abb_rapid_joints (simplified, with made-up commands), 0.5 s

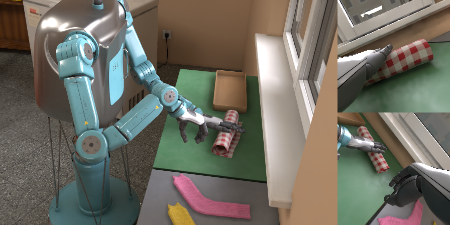R joints 29 42 -25 126 37 -85 26, 464 -216 118, -1 0 -100, 95 31 -1, 25, tips 15 27 125, 21 67 125, 4 67 125. L joints 28 1 -47 76 -36 -34 78, 572 -47 -9, 45 -36 -82, -88 -4 -47, 28, tips 56 -104 75, 26 -143 97, 4 -150 104. Torso joints 288. Base. Camera 538 -1365 955, -12 84 -54, 99 16 4
T_ROB_R: MoveAbsJ [29.2,41.7,-24.7,126.3,37.1,-84.9,25.5], v10, fine, tool0;
T_ROB_R: g_MoveTo 25.4;
T_ROB_R: Set_thumb [15.2,26.8,124.7];
T_ROB_R: Set_index [21.0,66.9,125.2];
T_ROB_R: Set_middle [3.7,67.4,124.7];
T_ROB_L: MoveAbsJ [28.1,0.9,-47.1,75.5,-35.9,-34.3,78.2], v10, fine, tool0;
T_ROB_L: g_MoveTo 27.7;
T_ROB_L: Set_thumb [55.7,-103.7,74.7];
T_ROB_L: Set_index [26.4,-143.2,96.9];
T_ROB_L: Set_middle [3.7,-149.6,104.0];
Set_torso [288.0];
Set_base [0.0,0.0,0.0];

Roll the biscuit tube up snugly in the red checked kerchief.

T_ROB_R: MoveAbsJ [29.2,41.7,-24.7,126.2,37.1,-84.8,25.5], v10, fine, tool0;
T_ROB_R: g_MoveTo 26.0;
T_ROB_R: Set_thumb [15.1,26.6,124.7];
T_ROB_R: Set_index [21.3,67.2,125.2];
T_ROB_L: MoveAbsJ [31.2,2.5,-48.8,80.8,-28.7,-40.0,74.1], v80, fine, tool0;
T_ROB_L: g_MoveTo 28.9;
T_ROB_L: Set_thumb [56.0,-103.2,75.3];
T_ROB_L: Set_middle [4.4,-151.5,103.1];
Set_base [-0.1,0.1,0.0];
